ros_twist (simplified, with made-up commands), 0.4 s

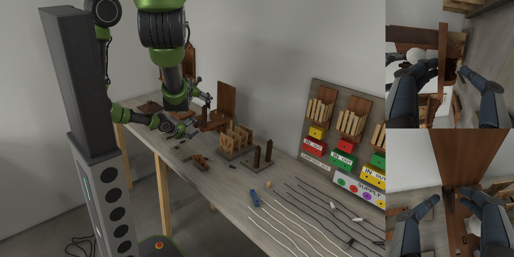R 610 254 1040, 81 -9 -58, -10 -100 2, 37, tips 0 -28 146, 12 27 147, -12 26 146. L 492 199 914, 99 -1 -14, -14 0 -99, 40, tips 0 29 146, 12 -28 146, -12 -28 147. Base. Camera -337 -934 1711, 50 71 -50, 81 -59 -3

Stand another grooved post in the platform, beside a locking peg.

right_twist: {linear: {x: -0.001, y: -0.001, z: 0.068}, angular: {x: 0.00, y: 0.00, z: 0.00}}
right_gripper: {position: 0.037}
right_thumb: {thumb_x: 0.000, thumb_y: 0.000, thumb_z: 0.000}
right_index: {index_x: 0.000, index_y: 0.000, index_z: 0.000}
right_middle: {middle_x: 0.000, middle_y: 0.000, middle_z: 0.000}
left_twist: {linear: {x: 0.000, y: 0.000, z: 0.000}, angular: {x: 0.00, y: 0.00, z: 0.00}}
left_gripper: {position: 0.025}
left_thumb: {thumb_x: 0.000, thumb_y: 0.000, thumb_z: 0.000}
left_index: {index_x: 0.000, index_y: 0.000, index_z: 0.000}
left_middle: {middle_x: 0.000, middle_y: 0.000, middle_z: 0.000}
cmd_vel: {linear: {x: 0.000, y: 0.000}, angular: {z: 0.000}}
